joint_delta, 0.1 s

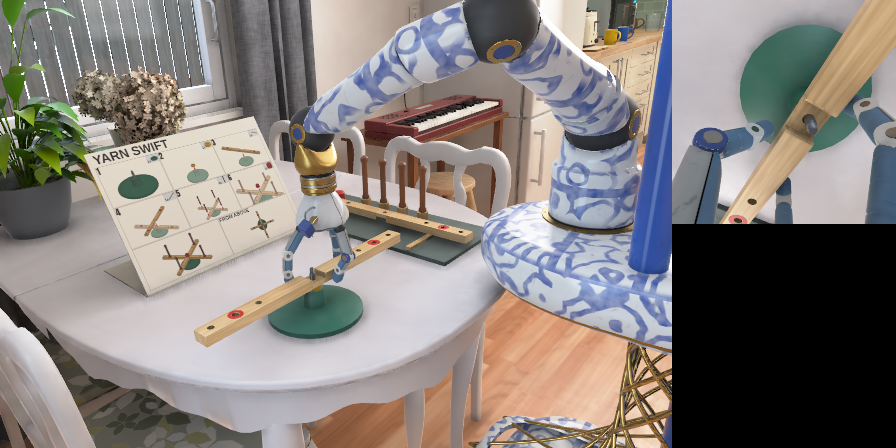R joints 97 -56 120 101 58 62 6, 397 325 70, -6 1 -100, 100 -8 -6, 87, tips 0 -20 146, 59 33 147, -58 33 148. Torso joints 497. Base. Camera -166 961 499, 60 -71 -37, -78 -63 -6

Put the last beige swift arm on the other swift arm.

R500500500499500500500514t500493501i506504500m493504499 B500500500
